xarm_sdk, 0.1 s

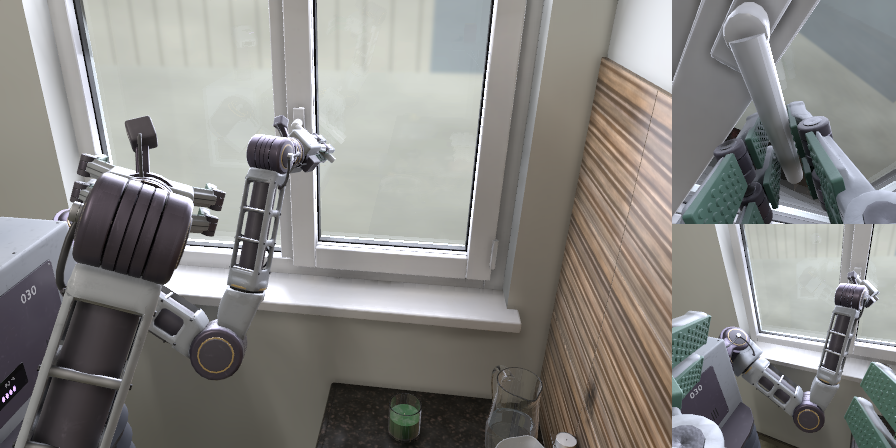R 400 -53 833, -40 89 -23, 88 30 -36, 112. L 470 620 676, 25 94 -24, 64 3 77, 18. Camera 709 -621 1077, -15 89 -43, 99 16 0
right.set_servo_cartesian([400.0, -52.7, 833.4, -123.4, -64.8, 54.9])
right.set_gripper_position(849)
left.set_servo_cartesian([470.4, 620.1, 675.6, 107.3, -36.3, 154.7])
left.set_gripper_position(138)

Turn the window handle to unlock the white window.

right.set_servo_cartesian([401.1, -53.3, 833.1, -123.4, -64.9, 54.9])
left.set_servo_cartesian([480.1, 619.9, 693.3, 99.9, -24.4, 158.5])
left.set_gripper_position(62)
